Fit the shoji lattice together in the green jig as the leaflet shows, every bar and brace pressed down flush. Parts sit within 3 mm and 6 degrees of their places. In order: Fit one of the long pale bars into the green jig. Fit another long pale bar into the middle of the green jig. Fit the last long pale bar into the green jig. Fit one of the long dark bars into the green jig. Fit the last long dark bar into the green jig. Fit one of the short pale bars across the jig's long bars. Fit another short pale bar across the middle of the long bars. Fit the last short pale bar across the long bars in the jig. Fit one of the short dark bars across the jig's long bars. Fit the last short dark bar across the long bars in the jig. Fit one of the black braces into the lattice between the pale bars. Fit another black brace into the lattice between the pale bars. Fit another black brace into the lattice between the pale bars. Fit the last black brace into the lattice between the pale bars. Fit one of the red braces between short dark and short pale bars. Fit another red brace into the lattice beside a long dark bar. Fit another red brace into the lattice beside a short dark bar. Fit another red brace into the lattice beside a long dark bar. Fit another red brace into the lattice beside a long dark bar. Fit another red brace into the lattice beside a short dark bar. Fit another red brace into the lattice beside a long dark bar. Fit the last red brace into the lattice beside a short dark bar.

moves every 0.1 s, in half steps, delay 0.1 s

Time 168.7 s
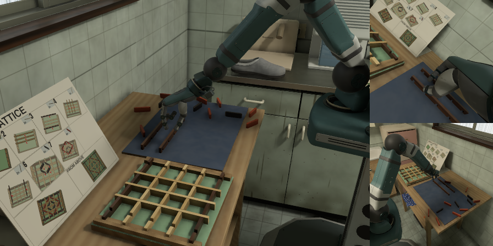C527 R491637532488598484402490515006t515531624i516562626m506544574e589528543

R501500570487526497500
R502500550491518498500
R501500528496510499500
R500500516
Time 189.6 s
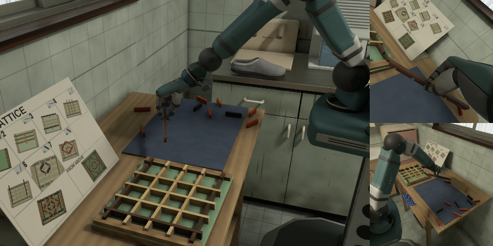C527 R487629528483599499402483491000t515537624i517555625m507545563e592526542

R533488439518470506500
R533490439517470508500
R533490439517470508500
R534490440517470508500
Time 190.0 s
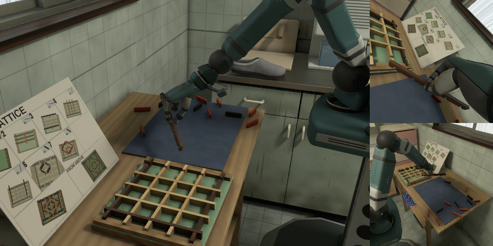C527 R494627516477597507408480467000t515537624i517555625m507545563e597523538

R534488440517470508500
R534490440517470511500
R534490440517470511500
R534490440515470510500
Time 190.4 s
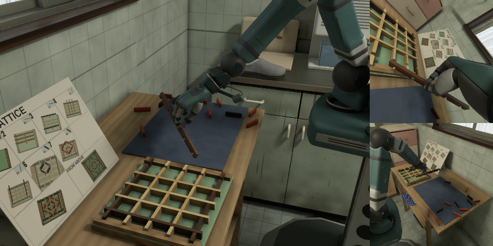C527 R500625506468594513418480447000t515537624i517555625m507545563e601521536

R534490440517470511500
R535490443516470512500
R535490443516472512500
R535490443516472512500
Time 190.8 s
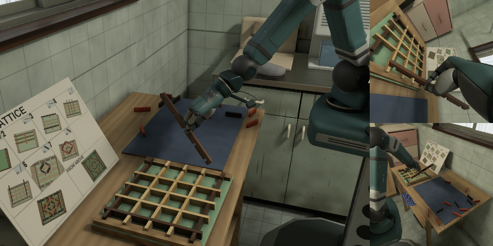C527 R507622492456588517436482426000t515537624i517555625m507545563e606519533

R536490442516472512500
R536490442516472512500
R536490442514470514500
R535492443514472514500t502509497
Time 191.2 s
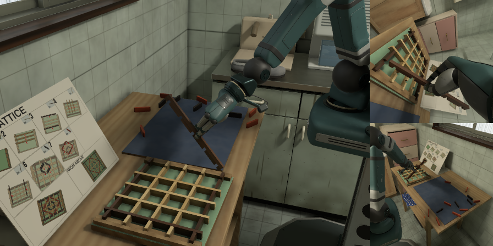C527 R514619480443581516455486412000t515537624i517555625m507545563e610518530

R534492448514474514500
R529492454511478511500
R522494466508484509500
R512498481503490505500
